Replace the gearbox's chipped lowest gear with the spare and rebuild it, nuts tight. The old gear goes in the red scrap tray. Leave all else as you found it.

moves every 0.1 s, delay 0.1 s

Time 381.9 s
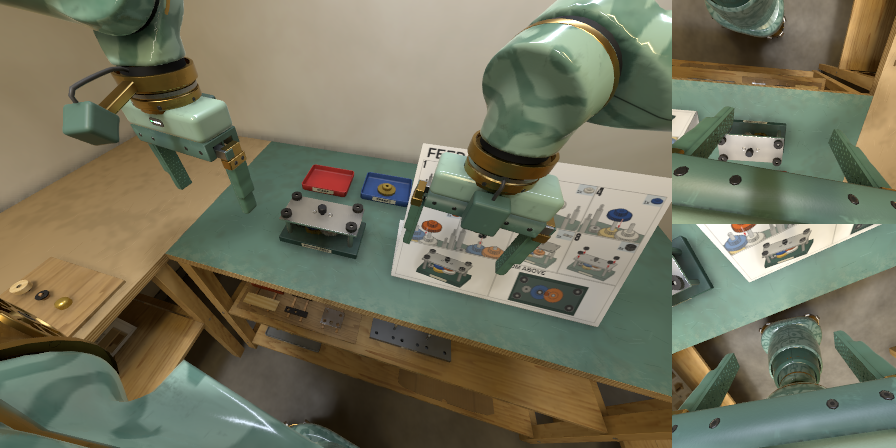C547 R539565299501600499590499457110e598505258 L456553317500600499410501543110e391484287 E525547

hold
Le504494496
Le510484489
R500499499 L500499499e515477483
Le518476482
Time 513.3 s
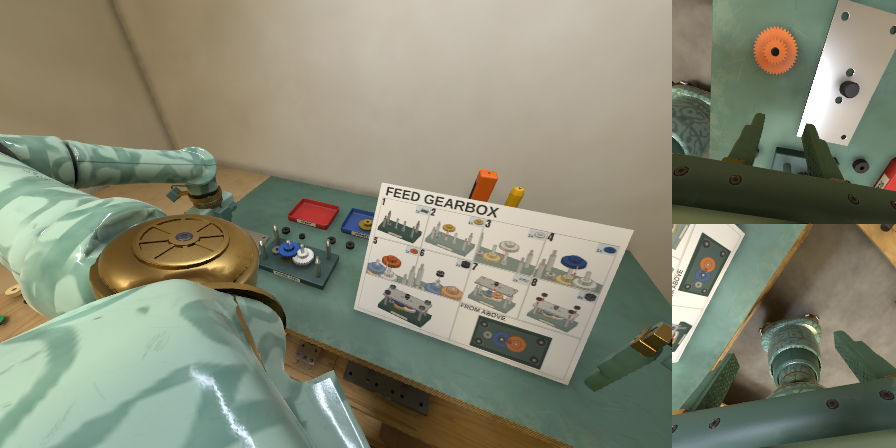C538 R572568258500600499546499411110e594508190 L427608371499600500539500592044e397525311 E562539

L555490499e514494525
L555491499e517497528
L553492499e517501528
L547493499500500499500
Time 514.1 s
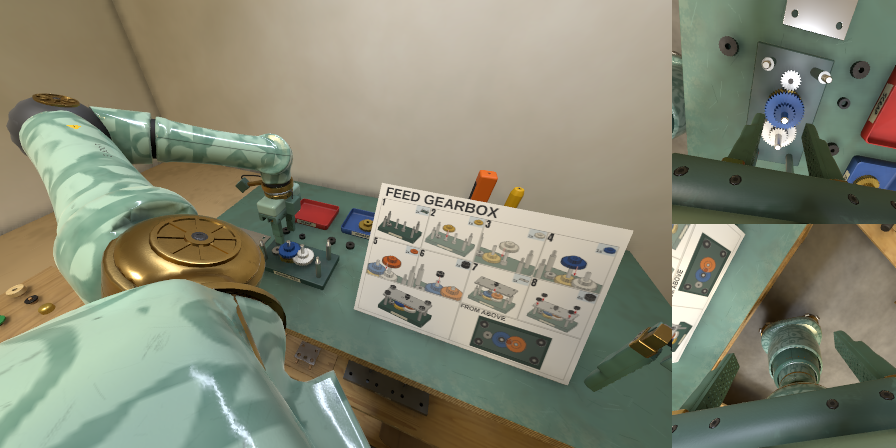C538 R572568258500600499546499411110e594508190 L467601369500600500539500592044e410523332 E562539

L499499499
L500501499
L500511500
L500521500
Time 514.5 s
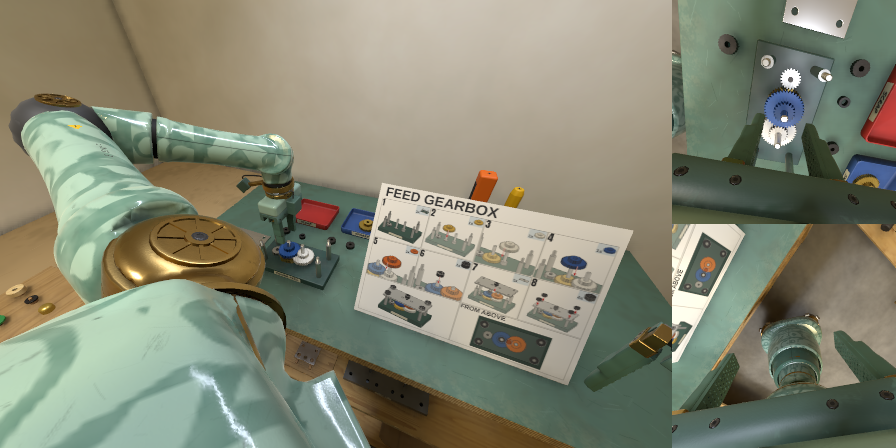C538 R572568258500600499546499411110e594508190 L468602369500600500539500592044e410523332 E562539

L500524500
L499522500
L499513500
hold
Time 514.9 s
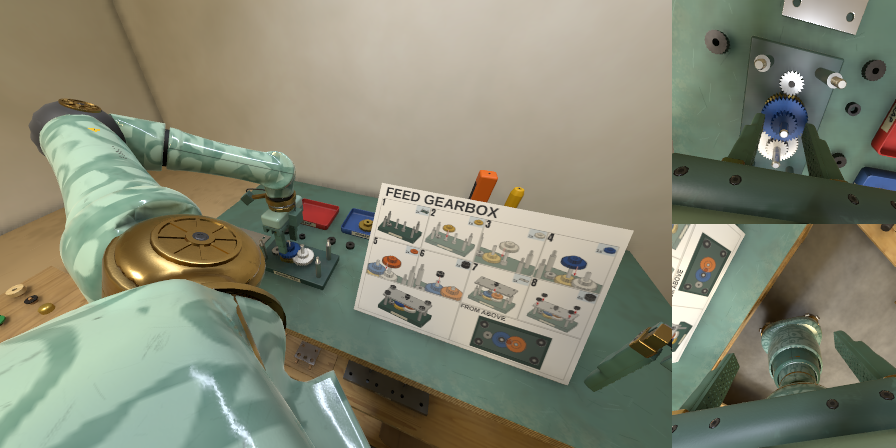C538 R572568258500600499546499411110e594508190 L468611369500600500539500592044e412525334 E562539

L500499499
L500499499500500500460
L500500500500500500460
L500500499500500500474
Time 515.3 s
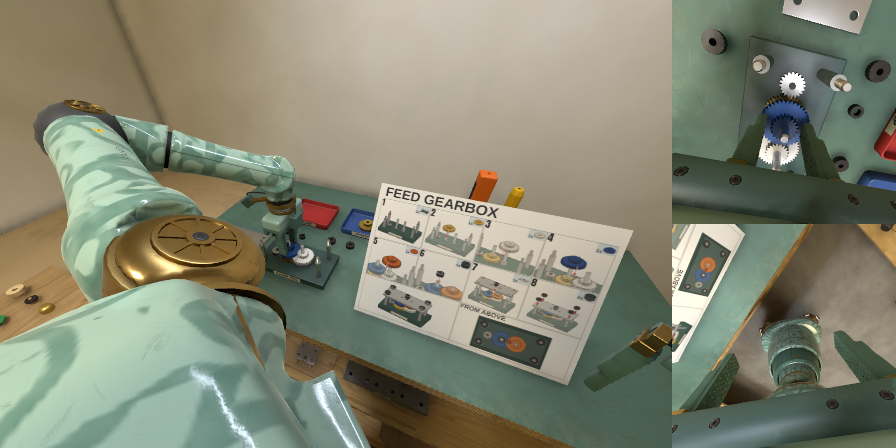C538 R572568258500600499546499411110e594508190 L468612369500600500539500592027e412525335 E562539

hold
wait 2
L500491500
L500480500e495498494
L500470500e493496491
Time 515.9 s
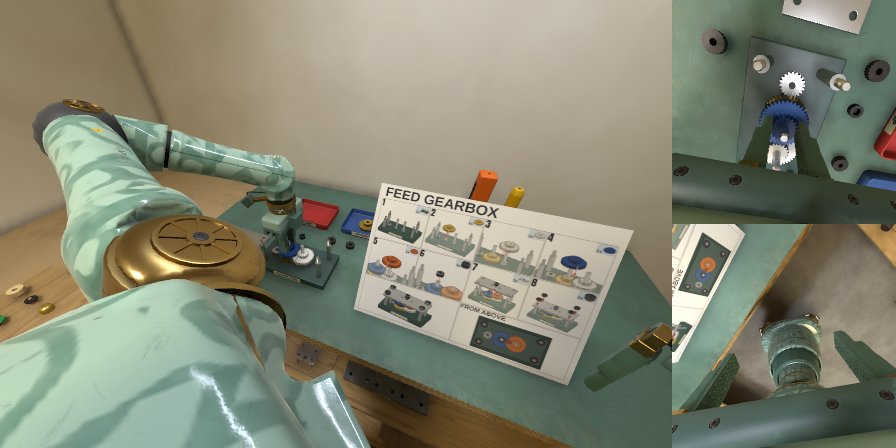C538 R572568258500600499546499411110e594508190 L468611369500600500539500592026e412525334 E562539

L498466502e494493491
L491471514e496494494
L484479528e499498499
L478490538e503503505
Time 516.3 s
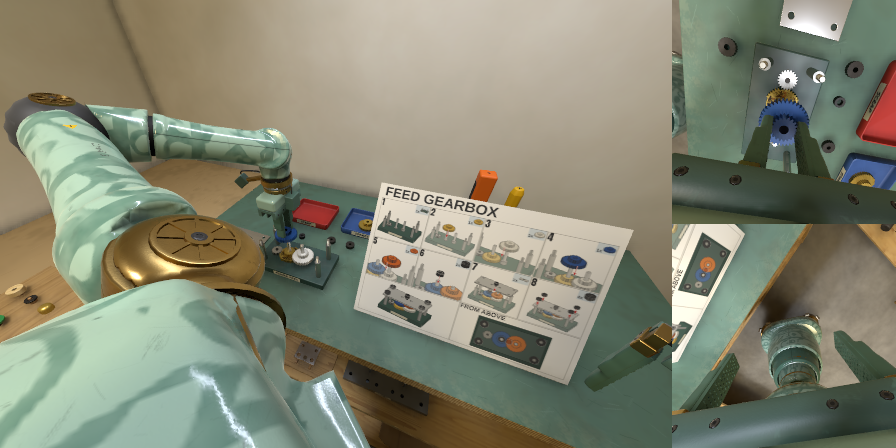C538 R572568258500600499546499411110e594508190 L466598372500600500539500592026e409523331 E562539

L475500543e506508509
L474507545e509511512
L474512545e512512515
L474517543e515513517
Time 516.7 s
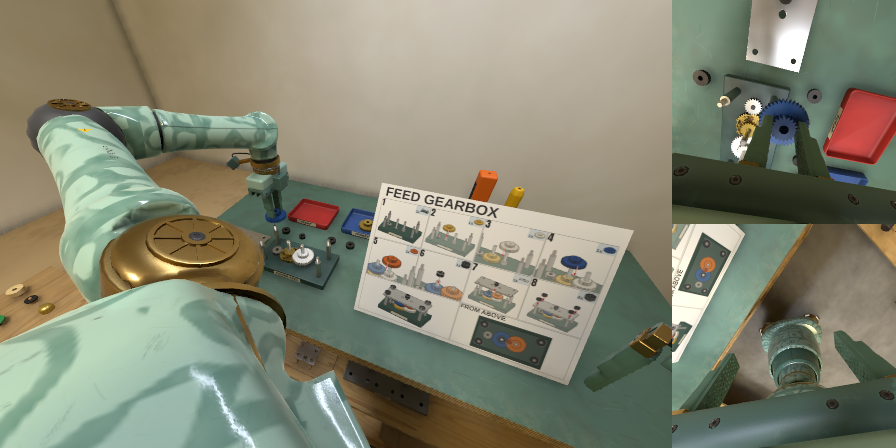C538 R572568258500600499546499411110e594508190 L456597390501600499539501592026e412525335 E562539

L475521541e518515519
L478528537
L481534533
L487538523
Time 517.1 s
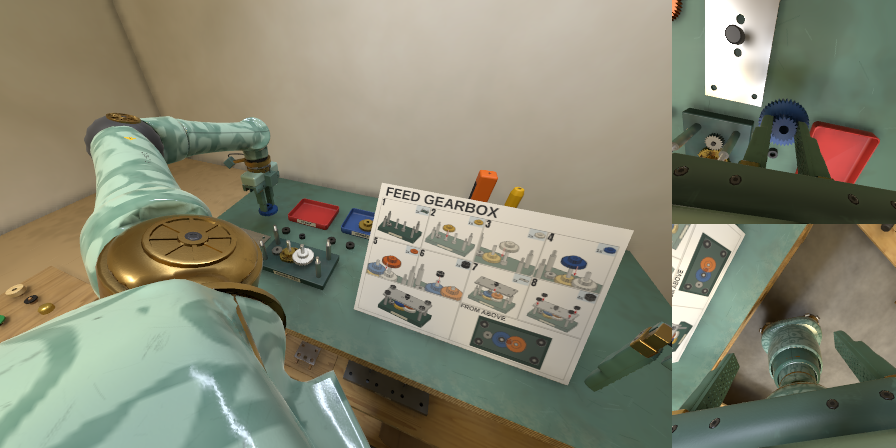C538 R572568258500600499546499411110e594508190 L445608409501600499539501592026e423534345 E562539

L492537513
L496526506
L498515502
L499508499
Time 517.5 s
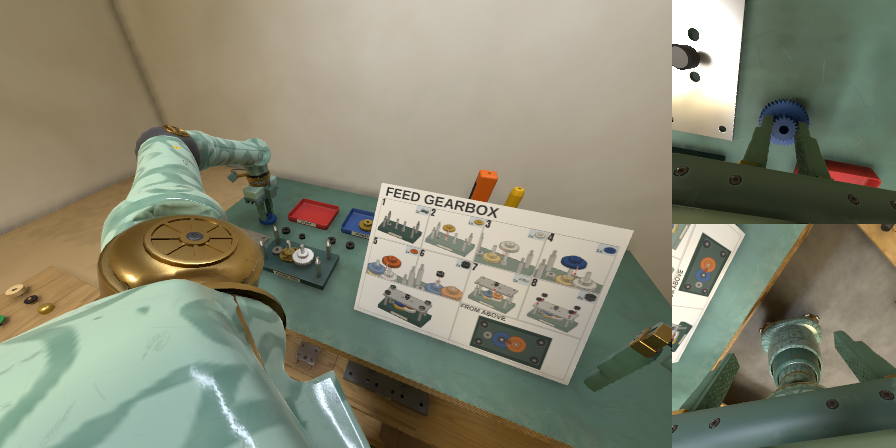C538 R572568258500600499546499411110e594508190 L442621415501600500539500592026e430538349 E562539

L500505499
L500502500
hold
hold
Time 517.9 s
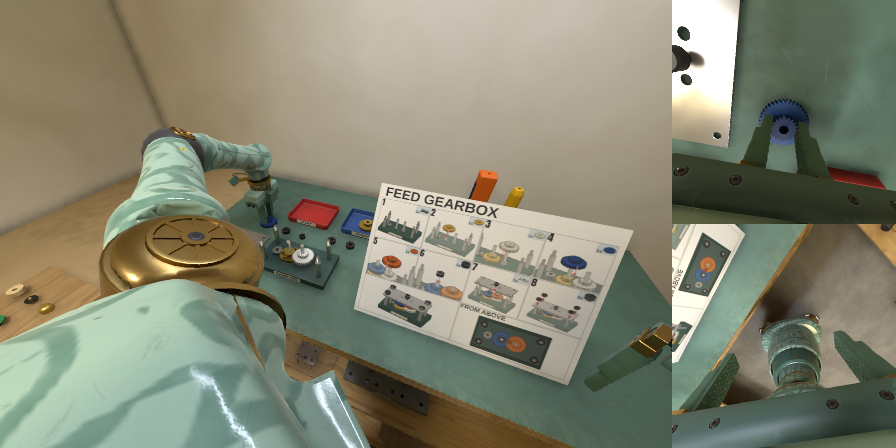C538 R572568258500600499546499411110e594508190 L442623415500600500539500592026e430538350 E562539

L500500499500500500518
hold
hold
hold
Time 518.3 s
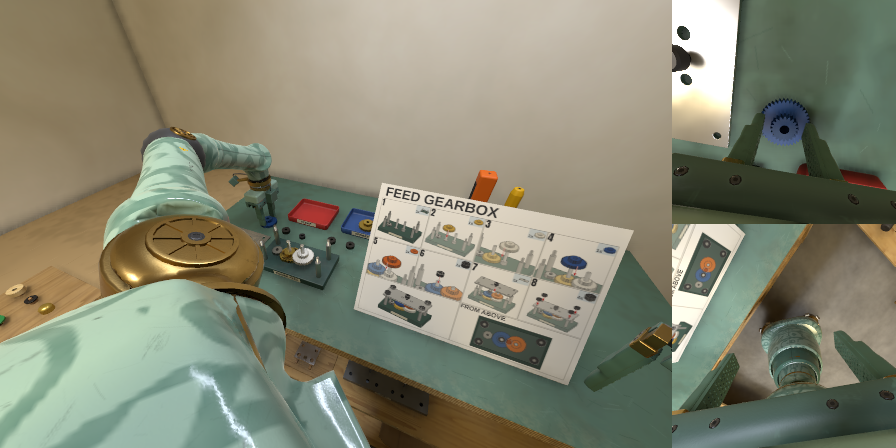C538 R572568258500600499546499411110e594508190 L442624414500600500539500592044e430538349 E562539

L499498500
L499491500
L500482499
L504474494
L509469488
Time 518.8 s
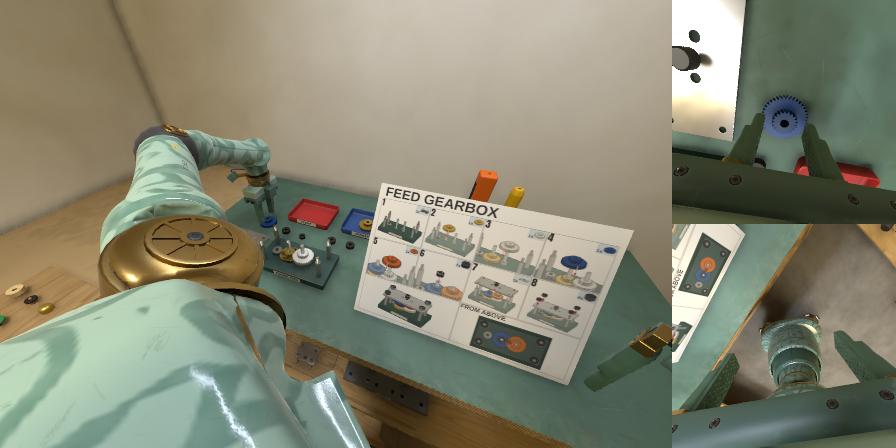C538 R572568258500600499546499411110e594508190 L443618414500600500539500592044e429537348 E562539

L515470479
L521473470
L525478465e480490483
L528483462
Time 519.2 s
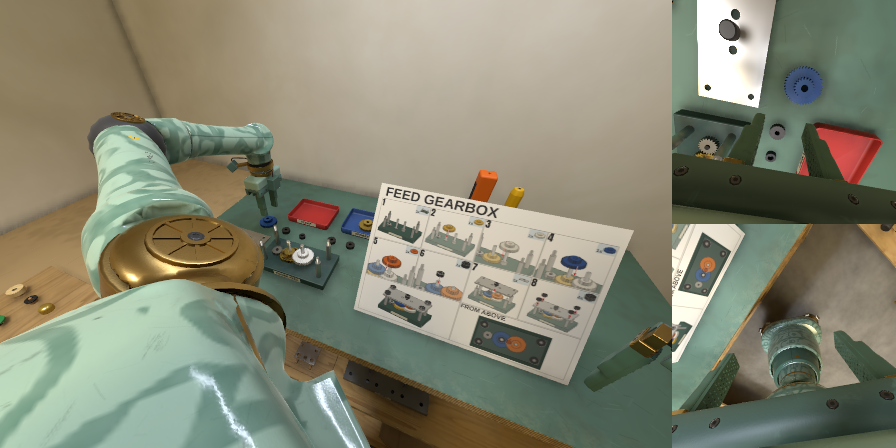C538 R572568258500600499546499411110e594508190 L450606404500600501539499592044e420531342 E562539

L529487461
L528489460
L529491460
L530494460e496495495
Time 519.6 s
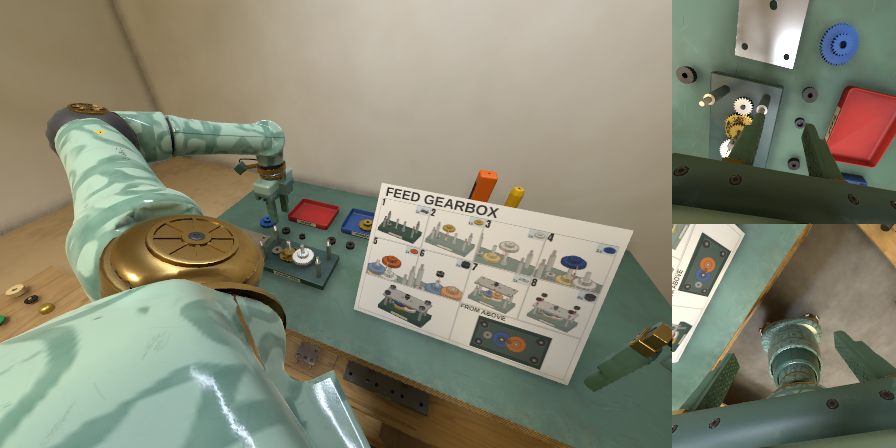C538 R572568258500600499546499411110e594508190 L462600387500600501539499592044e414527336 E562539

L530496459e498497497
L529499460e500499500
L524505466
L518509474
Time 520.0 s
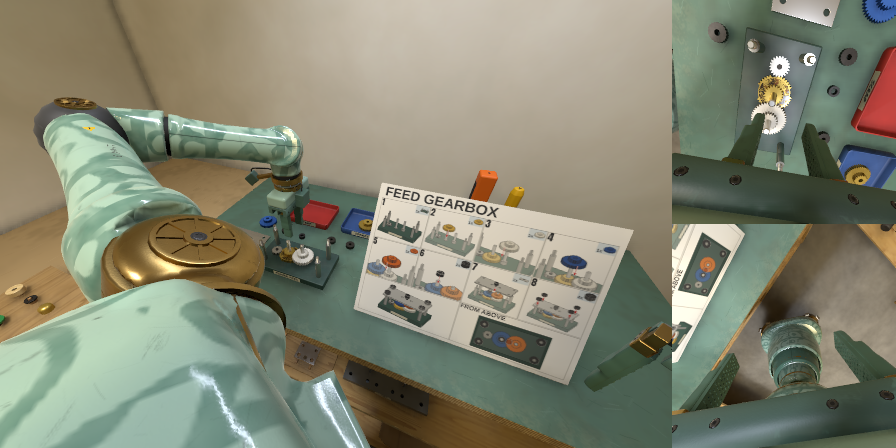C538 R572568258500600499546499411110e594508190 L475599369500600501539499592044e413525335 E562539

L510508486
L503503495
hold
hold
L500514500
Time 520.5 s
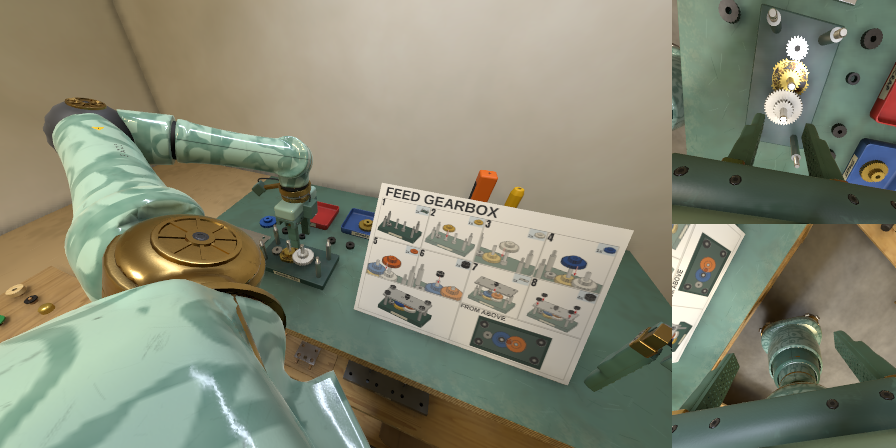C538 R572568258500600499546499411110e594508190 L477601365500600500539500592044e414525336 E562539

L501528499
L501532499
L500527499
L499515499
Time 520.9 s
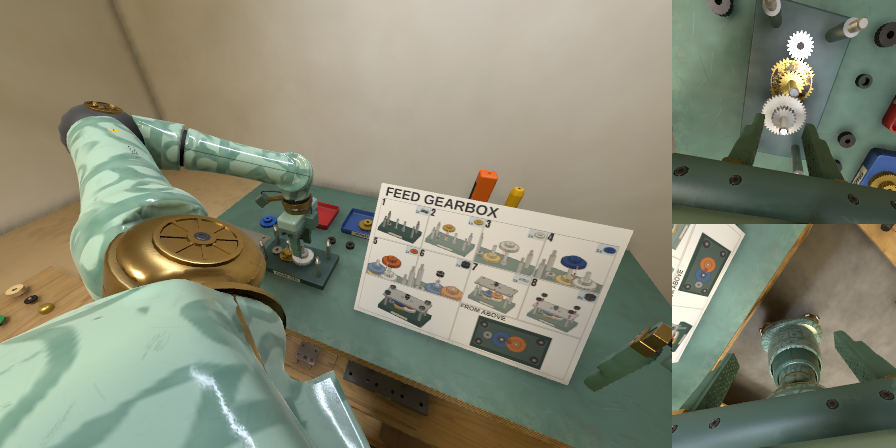C538 R572568258500600499546499411110e594508190 L477611365500600500539501592044e416527339 E562539

hold
hold
L500499500501500500460
L500500500501500500460
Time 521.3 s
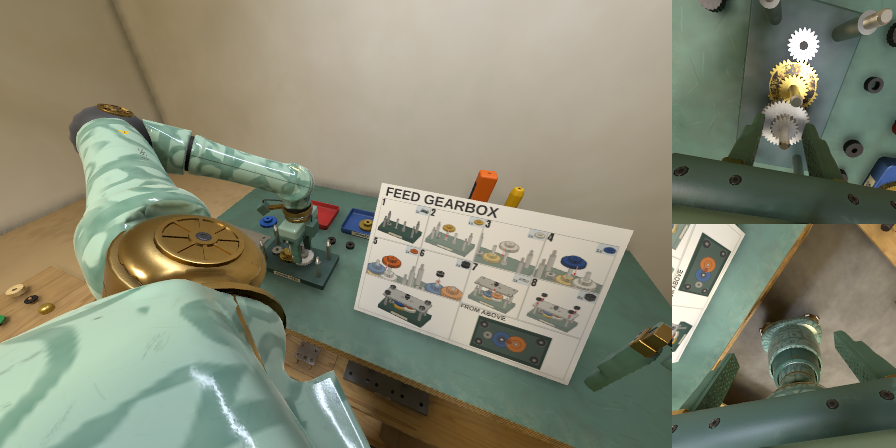C538 R572568258500600499546499411110e594508190 L477615365500600500539500592044e417528340 E562539

L500500499500500500470
hold
hold
hold
L500489500
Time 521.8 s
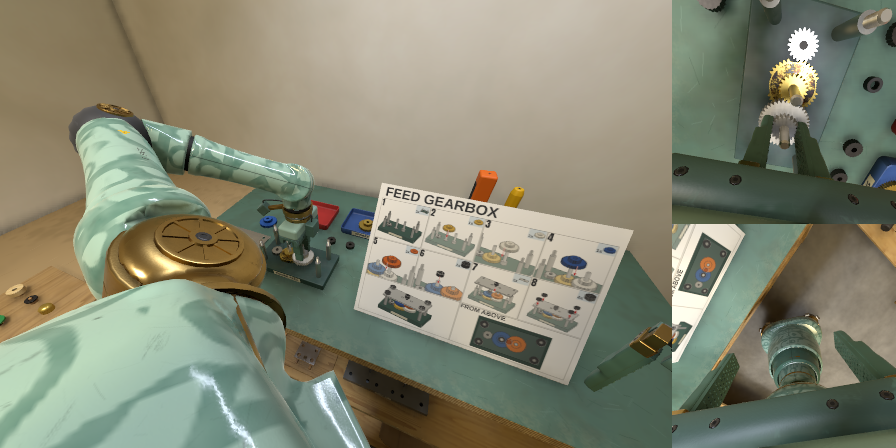C538 R572568258500600499546499411110e594508190 L477615365500600500539500592026e417528340 E562539

L500476500e493497493
L500465500e491495491
L498461497e490492489
L487469486e484487480
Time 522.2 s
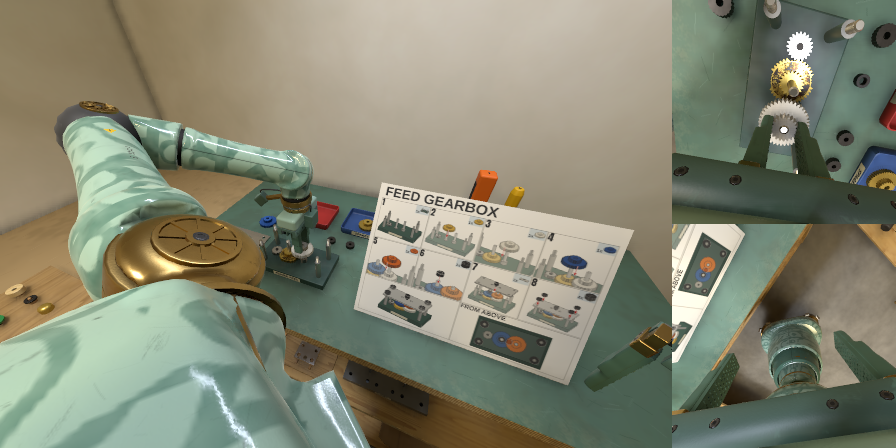C538 R572568258500600499546499411110e594508190 L477606365500600500539500592026e415526337 E562539

L474483475e476486469
L463497471e472488461
L456508474499499500500e473492458
L453515482e477497459
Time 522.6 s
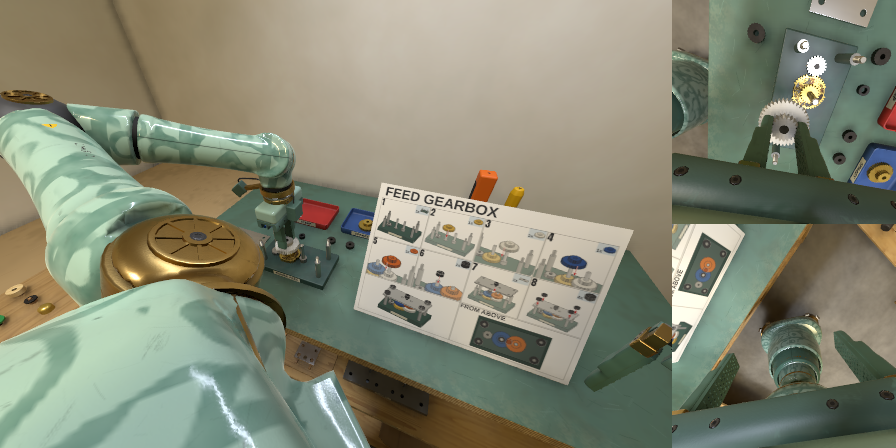C538 R572568258500600499546499411110e594508190 L467598357500600501539499592026e405521325 E562539

L453518490e480503462
L453520499e484508468
L453522506e489511476
L455524514e493514486
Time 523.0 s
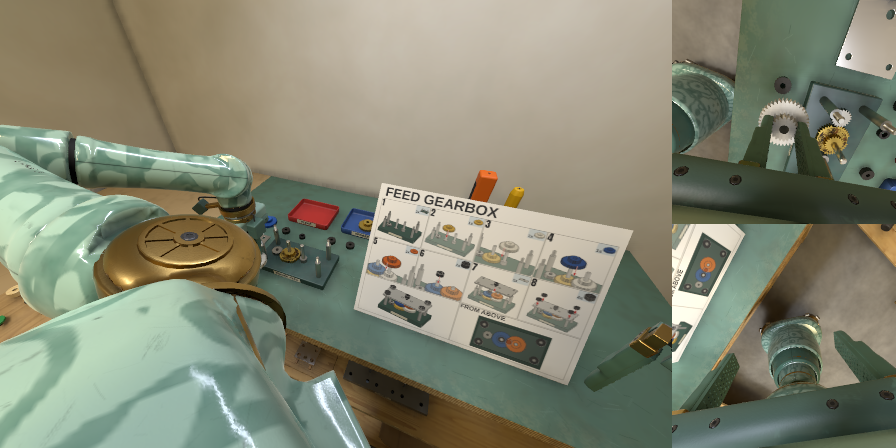C538 R572568258500600499546499411110e594508190 L447605352500600500539500592026e396522309 E562539

L459525519e496517495
L468526519e498518503
L478525516e500518507
L489519510
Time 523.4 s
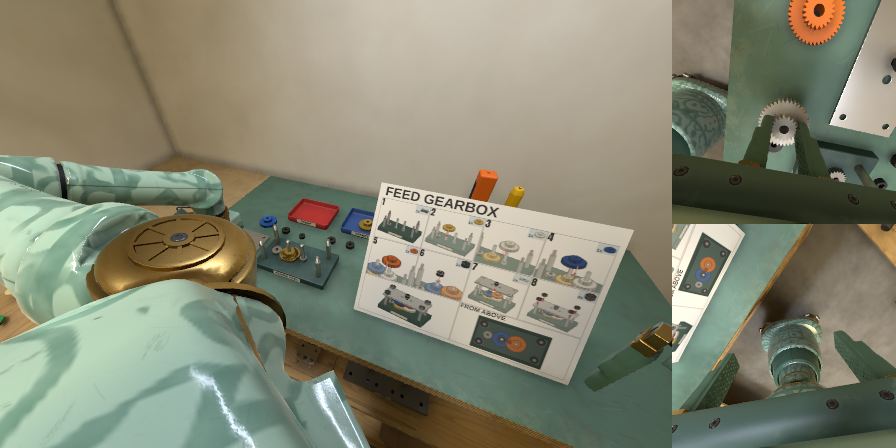C538 R572568258500600499546499411110e594508190 L430617360501600500539500592026e394529305 E562539

L497512504
L500507501
L501505500
hold
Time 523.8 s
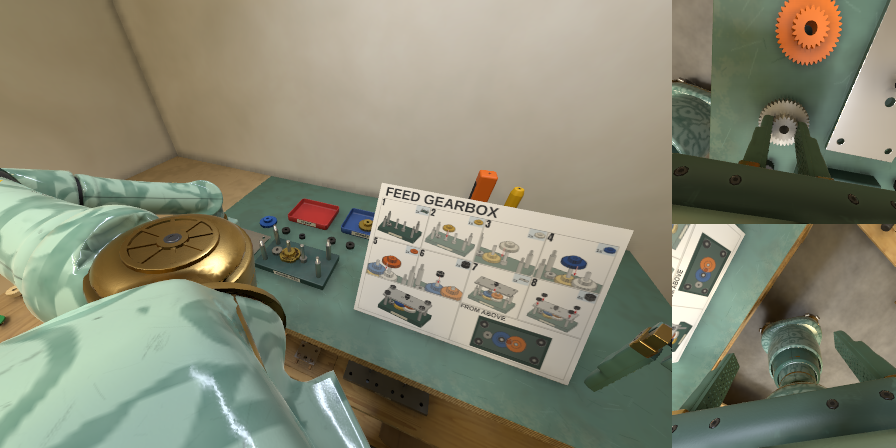C538 R572568258500600499546499411110e594508190 L427623362500600500539500592026e394533308 E562539

hold
hold
L500502499500500500518
hold
